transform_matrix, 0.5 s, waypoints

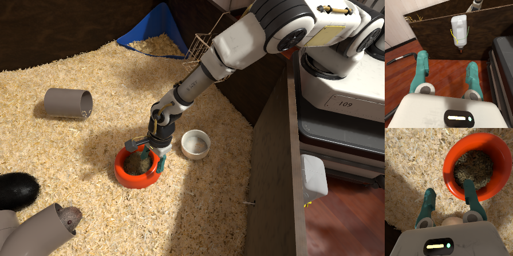R 363 -598 133, 32 -17 -93, -46 -89 0, 53. L 368 122 371, 26 -96 -14, -88 -17 -44, 72. Camera 641 -444 742, -58 -9 -81, -24 97 7
right matrix: 0.829 -0.457 0.322 0.363 -0.426 -0.889 -0.166 -0.598 0.363 0.001 -0.932 0.133; gripper: 0.053
left matrix: -0.394 -0.882 0.257 0.368 -0.238 -0.172 -0.956 0.122 0.888 -0.438 -0.143 0.371; gripper: 0.072

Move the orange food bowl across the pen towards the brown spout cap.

right matrix: 0.829 -0.457 0.324 0.377 -0.424 -0.890 -0.169 -0.603 0.366 0.003 -0.931 0.081; gripper: 0.013
left matrix: -0.395 -0.882 0.257 0.368 -0.238 -0.172 -0.956 0.122 0.887 -0.439 -0.142 0.371
